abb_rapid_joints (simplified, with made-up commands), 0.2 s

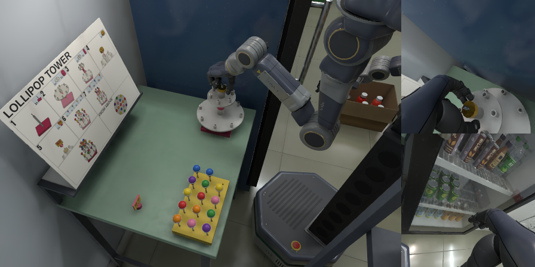R joints -12 -54 1 110 -17 -21 26, 200 -199 811, 0 0 -100, 100 0 0, 96, tips 15 -12 123, 21 106 124, 4 106 125, -13 107 122, -28 104 102. L joints -1 0 14 119 6 -84 -9, 418 251 983, -2 0 -100, -100 -5 2, 36, tips 15 -20 125, 23 -72 126, 6 -72 125, -10 -41 60, -22 -40 54. Torso joints 707. Base. Camera -102 799 1652, 48 -41 -78, -66 -75 -1
T_ROB_R: MoveAbsJ [-12.4,-54.0,1.2,110.4,-17.3,-21.1,25.9], v10, fine, tool0;
T_ROB_R: g_MoveTo 96.0;
T_ROB_R: Set_thumb [15.0,-12.0,123.1];
T_ROB_R: Set_index [21.1,105.7,124.2];
T_ROB_R: Set_middle [4.0,106.2,125.3];
T_ROB_R: Set_ring [-12.5,106.7,121.6];
T_ROB_R: Set_little [-28.1,104.4,102.2];
T_ROB_L: MoveAbsJ [-1.4,0.4,14.1,119.0,5.9,-83.9,-8.5], v10, fine, tool0;
T_ROB_L: g_MoveTo 36.3;
T_ROB_L: Set_thumb [15.1,-20.5,124.6];
T_ROB_L: Set_index [23.5,-71.6,125.5];
T_ROB_L: Set_middle [6.5,-72.0,125.2];
T_ROB_L: Set_ring [-9.8,-41.1,59.9];
T_ROB_L: Set_little [-21.9,-40.2,53.8];
Set_torso [707.2];
Set_base [0.0,0.0,0.0];

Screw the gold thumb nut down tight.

T_ROB_R: Set_thumb [14.9,-11.9,123.1];
T_ROB_R: Set_index [21.1,105.6,124.3];
T_ROB_R: Set_middle [3.9,106.2,125.3];
T_ROB_R: Set_ring [-12.6,106.7,121.6];
T_ROB_L: MoveAbsJ [-6.8,0.1,8.6,119.3,-13.9,-85.5,20.4], v150, fine, tool0;
T_ROB_L: g_MoveTo 35.3;
T_ROB_L: Set_thumb [15.1,-21.6,124.6];
T_ROB_L: Set_index [23.5,-71.7,125.5];
T_ROB_L: Set_middle [6.5,-72.1,125.2];
T_ROB_L: Set_ring [-9.8,-40.2,64.1];
T_ROB_L: Set_little [-20.9,-39.5,57.2];
